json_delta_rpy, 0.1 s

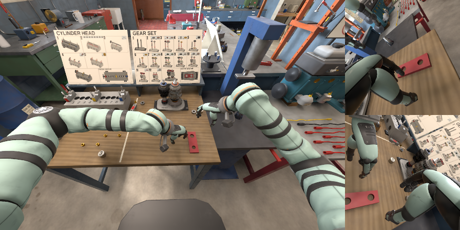R 457 -154 155, 0 0 -100, 76 65 0, 57, tips 12 5 104, 17 74 106, 3 74 105. L 409 -40 70, 0 -1 -100, -45 89 -1, 28, tips 12 -12 105, 13 -69 106, 5 -37 63. Base. Head -1 41. Camera 142 -3 548, 66 -2 -75, -2 -100 0

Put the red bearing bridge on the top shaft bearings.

{"right": {"position": {"x": -1.9, "y": 3.2, "z": -7.6}, "rotation": {"roll": 0.0, "pitch": 0.0, "yaw": 3.8}, "grip": 0.71}, "left": {"position": {"x": 8.2, "y": 11.7, "z": 2.0}, "rotation": {"roll": 0.2, "pitch": 0.0, "yaw": 4.3}, "grip": 0.32, "thumb": {"thumb_x": 0.5, "thumb_y": -3.6, "thumb_z": -0.5}, "index": {"index_x": 0.5, "index_y": 4.5, "index_z": -0.6}, "middle": {"middle_x": 0.0, "middle_y": -0.1, "middle_z": -1.4}}}
